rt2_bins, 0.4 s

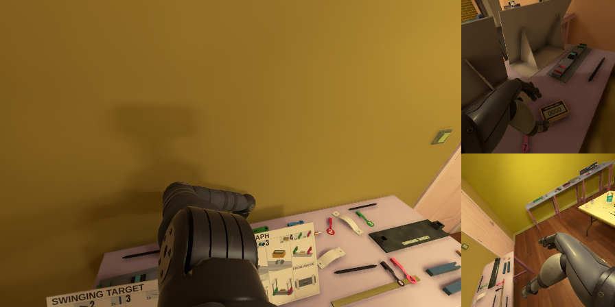R 500 -334 586, 40 76 -51, 86 -51 -8, 96, tips 15 -12 123, 21 106 124, 4 106 125, -13 107 122, -28 104 102. L 113 560 72, -39 24 -89, 51 86 1, 51, tips 15 -14 124, 23 -79 125, 6 -80 125, -10 -40 66, -21 -39 60. Base. Head 77 32. Camera 72 88 807, 19 83 -52, 98 -22 0

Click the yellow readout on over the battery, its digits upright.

0 128 128 128 128 128 128 0 128 128 128 128 128 128 128 128 128 128 128 128 128 128 128 127 130 123 126 130 126 119 128 128 128 128 128 128 128 128 128 128 128 128 128 128 128 128 128 128 128 128
